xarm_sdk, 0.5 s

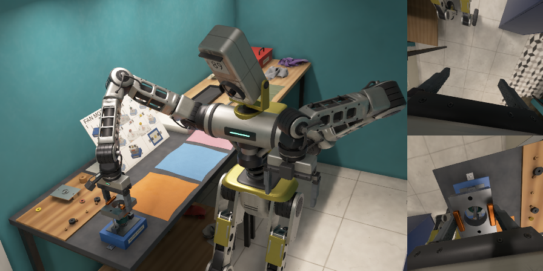R 413 -321 132, -2 0 -100, 5 -100 0, 78. L 364 269 335, 0 0 -100, 0 100 0, 110. Base. Camera 1169 538 970, -74 -48 -47, -51 86 -7
right.set_servo_cartesian([413.1, -320.5, 131.8, -179.8, 1.0, 2.7])
right.set_gripper_position(600)
left.set_servo_cartesian([364.4, 269.4, 335.1, 180.0, 0.1, -180.0])
left.set_gripper_position(850)
base.move(0.0, 0.0, 0.0)

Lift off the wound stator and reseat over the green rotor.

right.set_servo_cartesian([413.0, -320.2, 126.5, -179.8, 1.0, 2.7])
right.set_gripper_position(523)
left.set_servo_cartesian([363.8, 269.6, 335.2, 180.0, 0.1, -180.0])
base.move(0.1, 0.0, 0.0)
